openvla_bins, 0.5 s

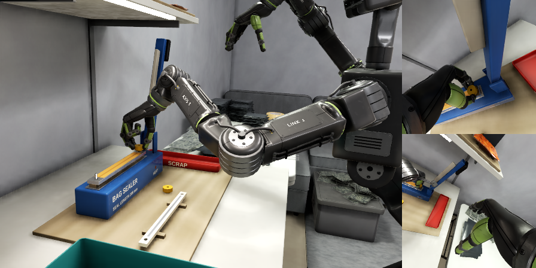R 140 -275 1004, -4 97 25, -87 -16 46, 96, tips 15 -12 123, 21 106 124, 4 106 125, -13 107 122, -28 104 102. L -181 31 922, -6 97 25, 99 9 -14, 19, tips 14 -29 124, 24 -64 125, 6 -62 125, -10 -41 57, -21 -40 52. Base. Camera 385, 4 -97 -25

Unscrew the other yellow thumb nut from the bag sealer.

128 128 128 128 128 128 255 128 128 128 128 128 128 128 128 128 128 128 128 128 128 128 128 131 129 128 128 128 64 126 144 132 129 120 130 128 120 130 128 127 128 128 127 127 128 128 128
